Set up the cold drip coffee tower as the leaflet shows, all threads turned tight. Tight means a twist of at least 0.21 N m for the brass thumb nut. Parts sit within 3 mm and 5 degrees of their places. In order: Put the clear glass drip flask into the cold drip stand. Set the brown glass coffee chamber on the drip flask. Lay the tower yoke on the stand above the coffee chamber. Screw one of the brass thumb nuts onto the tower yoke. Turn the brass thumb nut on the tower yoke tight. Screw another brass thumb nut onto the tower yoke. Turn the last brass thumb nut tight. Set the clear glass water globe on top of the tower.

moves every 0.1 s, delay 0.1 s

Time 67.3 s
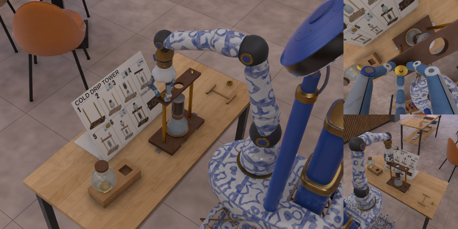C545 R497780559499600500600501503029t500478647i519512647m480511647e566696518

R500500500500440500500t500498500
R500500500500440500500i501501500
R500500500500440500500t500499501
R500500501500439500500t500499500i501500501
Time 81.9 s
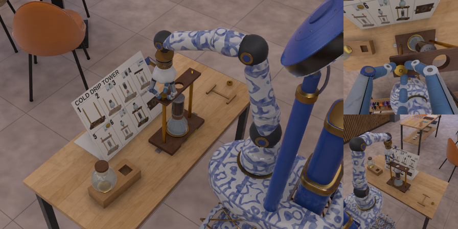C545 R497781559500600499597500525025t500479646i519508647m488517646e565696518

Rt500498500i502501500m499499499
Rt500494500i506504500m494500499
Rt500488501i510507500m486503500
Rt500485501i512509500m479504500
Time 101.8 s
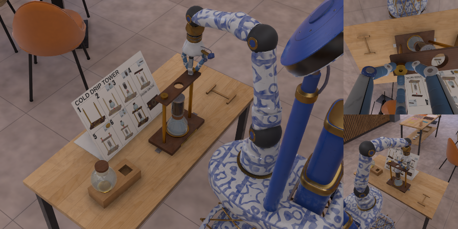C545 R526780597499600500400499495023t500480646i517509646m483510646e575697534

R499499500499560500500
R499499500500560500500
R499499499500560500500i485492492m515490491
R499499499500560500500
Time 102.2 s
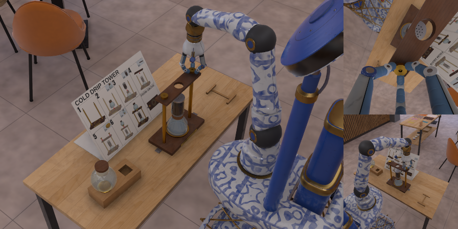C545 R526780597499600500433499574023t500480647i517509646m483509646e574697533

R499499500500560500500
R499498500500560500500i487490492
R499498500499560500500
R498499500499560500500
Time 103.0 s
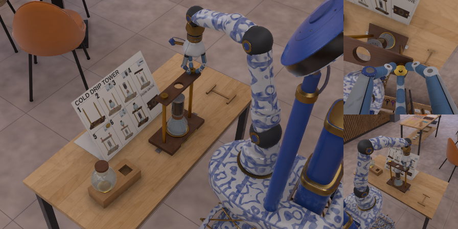C545 R526780597499600499587501550023t500481646i517510646m483510647e571697531

R498499500500560500500
R498498500500560500500t500513494i487488493m516489491
R498498501500560500500
R499499501500556500500e500500501
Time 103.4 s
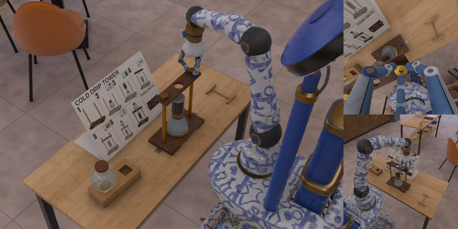C545 R526780597499600500593501464023t500481646i518510647m483510647e569697530

R499499501500535500500
R499498501500513500500i484489491
hold
hold
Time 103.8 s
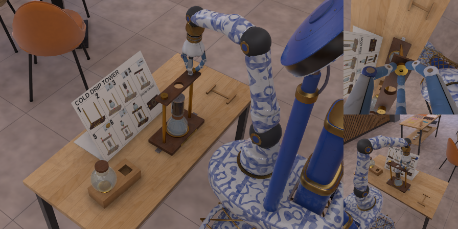C545 R526780597499600500570501428023t500481646i519510647m484511646e570697530

R500499501500497500500t500510496i488492494m511490494
R500499501500495500500t500503498i496497498m504497498
R499498501500491500500t500499500i501500500m499500500
R499499501500484500500t500499500i501500500m499501500
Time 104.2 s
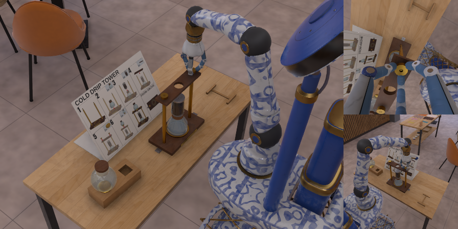C545 R526780597499600500572500430023t500481646i519510647m483511647e570697530

R500499501500466500500t500498500i502500500m499501500
R500500500500449501500t500497500i502500500m499501500
R500500500500441501500t500495500i503501499m497502499
R500500500501439500500m496501499
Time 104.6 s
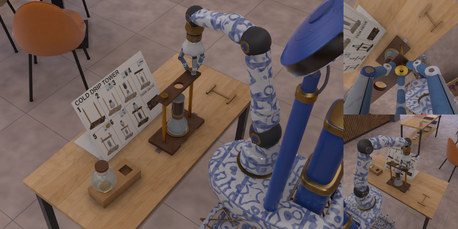C545 R526780597499600500598501481029t500478646i521511647m481512647e571697531

R500500500501439500500i501501499
R500500500500440500500i500501500m498500500
R501500500500440500500t500499500
R501500500500440500500
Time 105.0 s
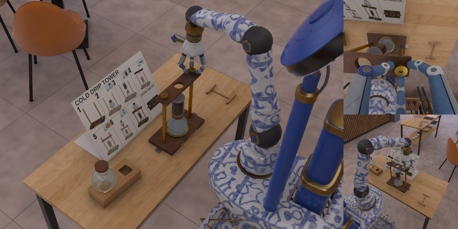C545 R526780597499600500576500565035t500475646i523513646m478513646e572697531

R500500500500439501500
R500500500500439501500
R500500500500440500500
R500499500500440500500
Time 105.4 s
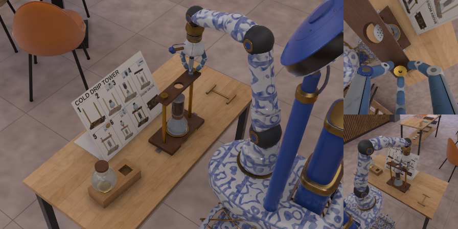C545 R526780597499600500496500600035t500474646i523513647m477513646e573697532

R500500500500440500500
R500500500500440500500
R500500500500439500500e506500504
R500500500501439500500
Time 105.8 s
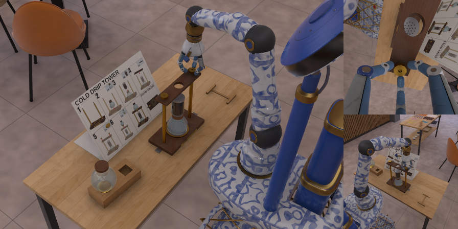C545 R526780597499600500420500560035t500474646i523513647m477513646e574697534

R500500500500440500500
R500499500500440500500
R500500501500440500500
R500500500500440500500
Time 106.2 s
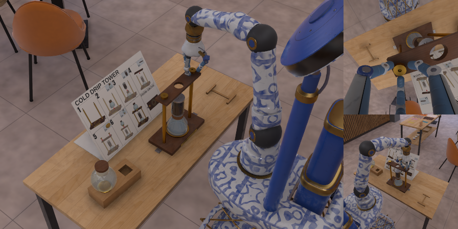C545 R526780597499600500403499475035t500474646i523513647m477513646e576697535

R500500500500439500500
R500500500500439501500
R500500500500440501500
R500500500500440500500
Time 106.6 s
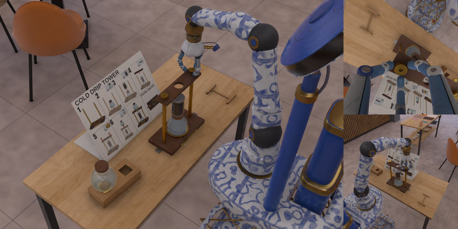C545 R526780597499600500460499408035t500474646i523513647m477513646e577698536

R500500500500440500500e507502505
R500500500500444500500
R501500500501464500500
hold
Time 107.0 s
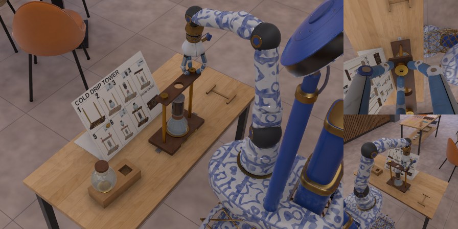C545 R526780597499600500540500408035t500474646i523513647m477513646e579698538

R500499500500498500500
hold
R500500500
Rt500502500i498499500m502499500
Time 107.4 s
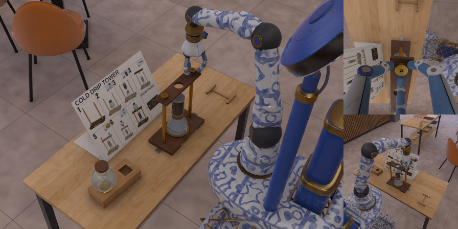C545 R526780597499600500545500411035t500474646i523513647m477513646e579698538

R500500500500502500500t500505500i496497500m504498500
R500500500500504500500i496497500
R500500500500506500500t500505500i496497500m504498500
R500499500500507500500t500505500i499500500m504498500
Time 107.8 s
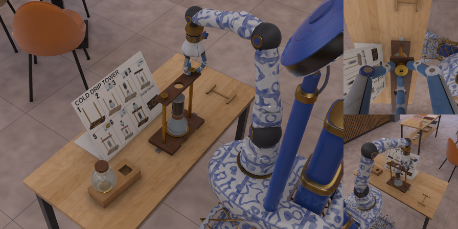C545 R526780597499600500542500409029t500478646i520511647m480512646e579698538

R500499500500510500500t500499500m504498500
R500500500500516500500t500499500m504497500
R500500500500533500500t500504498i493497497m503497498
R500500500500550500500t500510496i487493494m509494494
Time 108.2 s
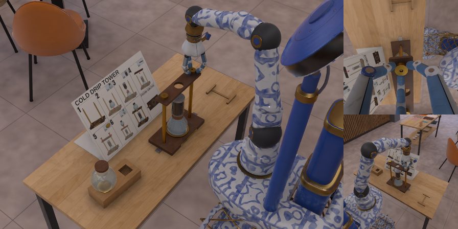C545 R526780597499600500521500402027t500478647i520511647m483511647e579698537

R499500500500558500500t500514494i483490491m514491491
R500500500500559500500t500514494i483490491m515490491
R500499500500560500500m514490492
R500499500500560500500i483491492m513489492
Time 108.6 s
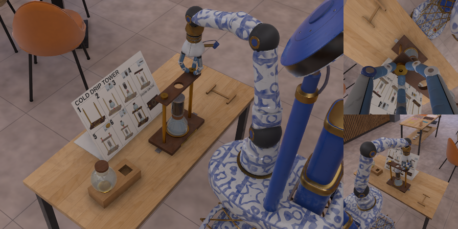C545 R526780597499600500441499419022t500481646i518510646m485511646e577698535

R500499500500560500500
R500499500500560500500
R499499500500560500500
R499499500499560500500
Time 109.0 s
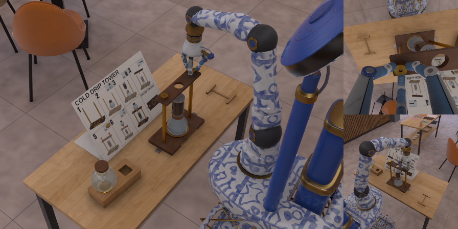C545 R526780597499600500400499495022t500480646i517510646m485510646e575697534

R499499499499560500500
R499499499500560500500
R499499499500560500500i486492492
R499499500500560500500
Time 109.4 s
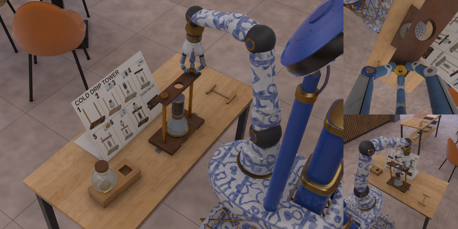C545 R526780597499600500433500575022t500480647i516510646m484510646e573697533

R499499500500560500500
R499499499500560500500
R499499499500560500500
R499499500500560500500t500514493i487490492
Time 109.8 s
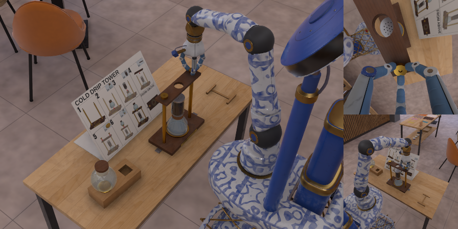C545 R526780597499600500516501599022t500480646i516511646m483510646e572697532

R498499500500560500500
R498499500500560500500
R498499500500559500500m514490493
R499499500500559500500
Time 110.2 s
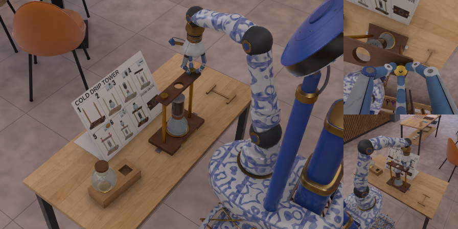C545 R526780597499600500587501550022t500481646i516511646m483511646e571697531

R499499500500560500500i487488492m515489492
R499499500500560500500
R498499500500560500500e500500500
R498499500500556500500
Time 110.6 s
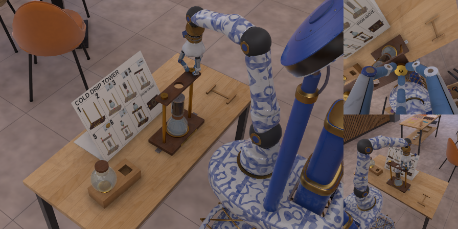C545 R526780597499600500594501465022t500481646i518511646m485511646e570697530

R499499501500535500500t499513494i484489491m513488492
R499499501500513500500
hold
hold
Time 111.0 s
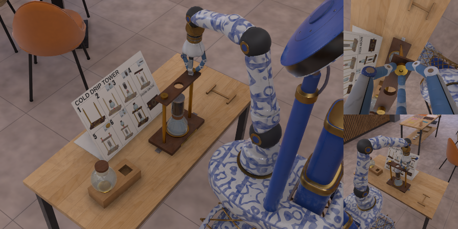C545 R526780597499600500570501429022t500481646i518510646m485511646e570697530

R499498501500497500500t500510496i488492494m510491494
R499498501500495500500t500503498i496497498m503497498
R499499501500491500500t500499500i501500500m500501500
R499499500500484500500i501500500m499501500
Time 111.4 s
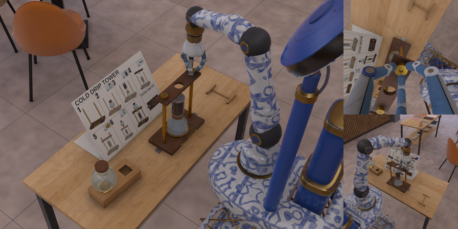C545 R526780597499600500573500432024t500481646i518512647m484512646e570697530

R499499500500466500500t500498500i502500500m499501500
R500499500500449501500t500497500i502499500m498501500
R501500501500441501500t500496500i503500499m497501500
R501500500501440500500i502500500
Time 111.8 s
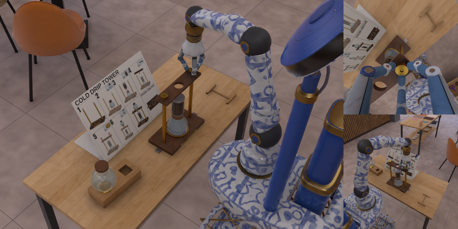C545 R526780597499600500596501471028t500479646i520512647m482513647e570697531

R500500500501440500500m499501499
R500500500500439500500m498501500
R500500500500439500500t500499500m498500500
R500500500500440501500
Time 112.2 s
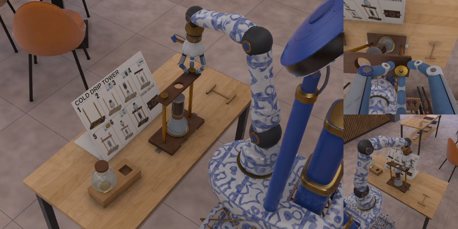C545 R526780597500600500576500566033t500476646i522513647m480514646e572697531

R500500500500440501500m499499500
R500500500500440500500m499499500
R500500500500440500500
R500500500500439500500
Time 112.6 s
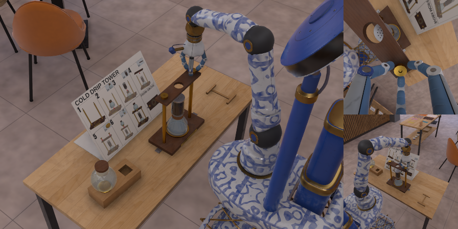C545 R526780597499600500496500600034t500475646i522512647m478513646e573697532

R500500500500439500500
R500500500500440500500
R500500500500440500500e506500504
R501500500500440500500
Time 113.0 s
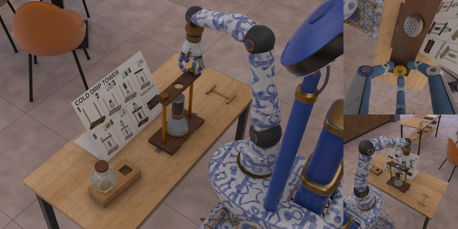C545 R526780597499600500420500560034t500475646i522512647m478513646e574697534

R501500501500439501500
R500500500500439501500
R500500500501440500500t500499500
R500499500501440500500
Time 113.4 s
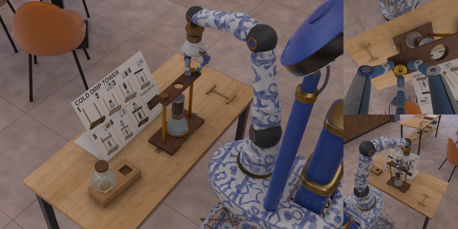C545 R526780597499600500403499474034t500475646i522512647m478513646e576697535

R500499500500440500500
R500500500500439500500
R500500500500439500500
R500500500500440500500
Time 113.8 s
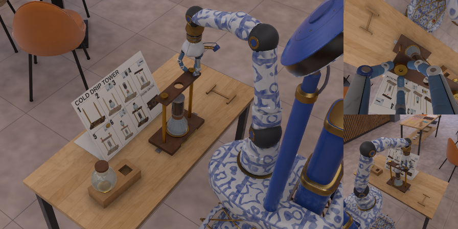C545 R526780597499600500460499408035t500474646i522512647m478513646e577698536

R500500500500440500500e507501506
R500500500500444500500
R500500500500465500500
R499500500500487501500
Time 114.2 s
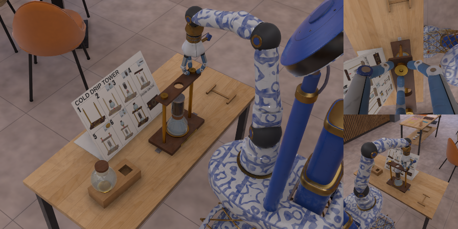C545 R526780597499600499540500409035t500474646i522512647m478513646e579698538

R500500500
R501500500500500500500
Rt500502500i497499500m502499500
R500500500500502500500t500504500i495498500m504498500
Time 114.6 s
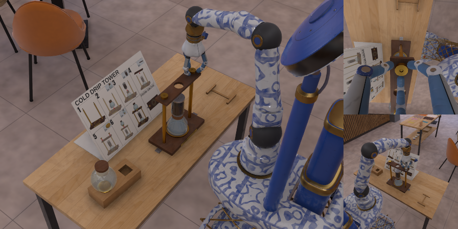C545 R526780597499600499545500411035t500474646i522512647m478513646e580698538

R500499500500504500500
R500499500500506500500t500504500i495497499m504498500
R500500500501507500500t500504500i499500499m504498500
R500500500500510500500t500504500m504498500
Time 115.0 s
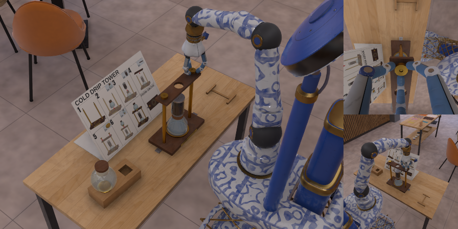C545 R526780597499600500539500408027t500478646i519511647m482511646e579698537

R500500500500516500500t500501500i496498499m502498499
R500500500500533500500t500505497i490495496m506495496
R500500500500550500500t500508496i485492494m510492494
R499500500500558500500i485493493m511492494
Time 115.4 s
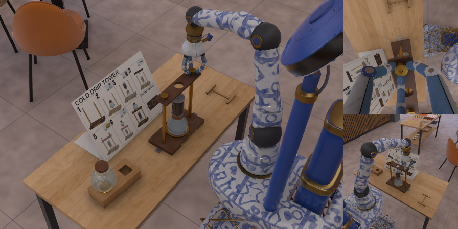C545 R526780597499600500503500400024t500480646i519510647m483510646e578698537

R499499500500560500500t500509496i484493492m513492493
R499499500500560500500t500511495i483493491m514491492
R499499500500560500500i482493491m514491492
R499499500500560500500
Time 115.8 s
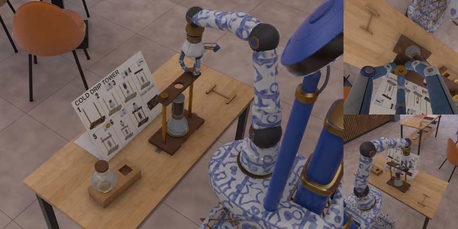C545 R526780597499600500424499435023t500480646i518509646m484510646e576697535

R499499500499560500500
R499499500499560500500
R499499500500560500500
R499499500500560500500
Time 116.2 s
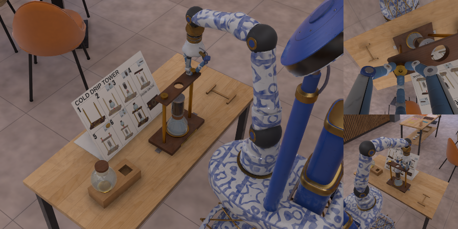C545 R526780597499600500402499518023t500480646i518508646m484509646e575697534

R499499500500560500500t500512495i483495492
R499499500500560500500
R499498500500560500500
R499498500500560500500
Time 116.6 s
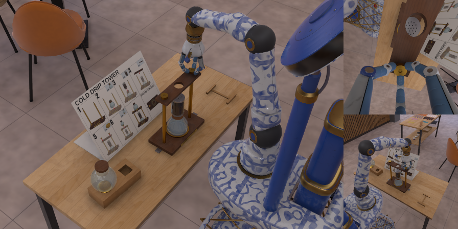C545 R526780597499600500452500587023t500480646i517509646m483509646e573697533

R499499500500560500500
R499499500500560500500m517492492
R499498500500560500500
R499498500500560500500
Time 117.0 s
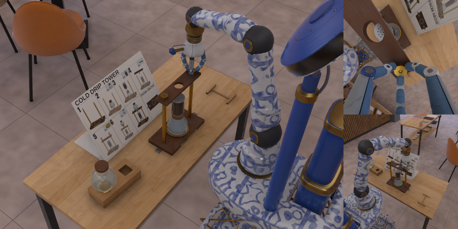C545 R526781597500600500537500593023t500481646i516510646m482509646e572697532

R499499500500560500500
R500499500500560500500
R500498500500560500500
R500498500500560500500t500510495i485492492m518490490
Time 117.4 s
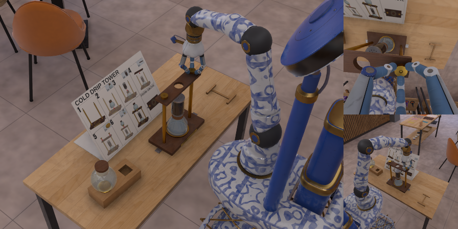C545 R526781597499600500596501529023t500481646i517510646m483510646e570697531

R499499500500560500500
R499499500500559500500
R499498500500555500500e500500500
R499498499500535500500
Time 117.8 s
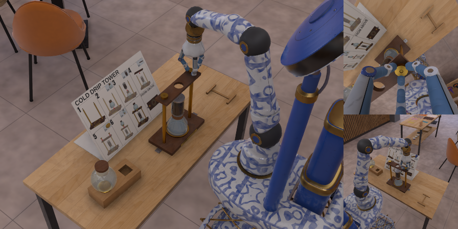C545 R526781597499600500584501445023t500482645i518510646m484511646e569697530

R500498500500514500500i482493492m516489491
hold
hold
R499499500500497500500t500507497i486495494m512492494
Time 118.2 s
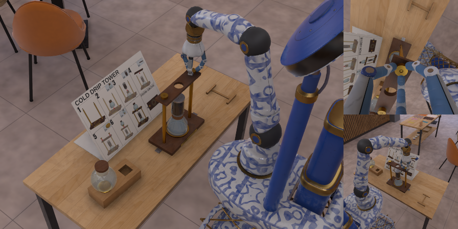C545 R526781597499600500570500428023t500481645i518510647m484511646e569697530

R499499499500495500500t500503499i495498498m504497498
R499498499500491500500t500499500i501500500m500501500
R499499500500484500500t500499500i501500500m499501500
R500499500500466501500t500498500i502500500m499501500
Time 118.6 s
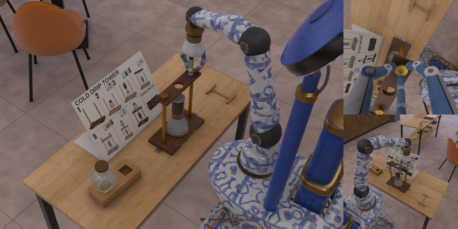C545 R526780597499600500576500435026t500480646i519512647m483511647e569697530

R500500500500449501500t500498500i502500500m498501500
R501500500501442500500t500497499i502501499m498502499
R500500500501440500500i502501499m498502499
R500500500500440500500t500499500
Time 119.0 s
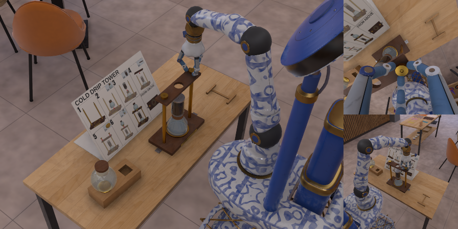C545 R526780597499600500600501503030t500478645i521512647m480513646e571697531

R500500500500440500500t500498501m498500500
R500500500500440500500
R501499500500440500500
R500500500500440501500t500499501m499500501
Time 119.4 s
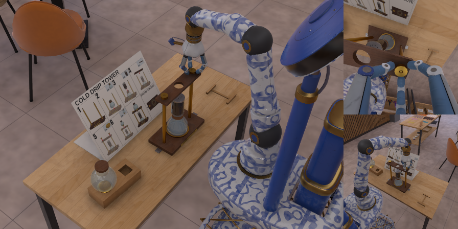C545 R526780597499600500560500580034t500476646i522513646m478513646e572697532

R500500500500440501500
R500500500500440500500t500499500
R500500500500440500500
R500500501500440500500
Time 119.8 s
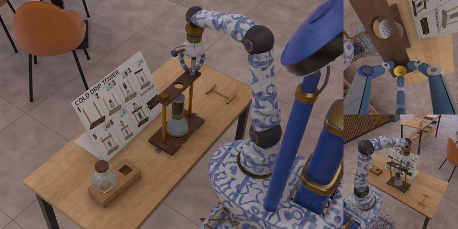C545 R526780597499600500476500597035t500475647i522513646m477513647e573697533

R500500500501439500500e506500504
R500500500500439500500
R501499500500440500500
R500500500500440500500
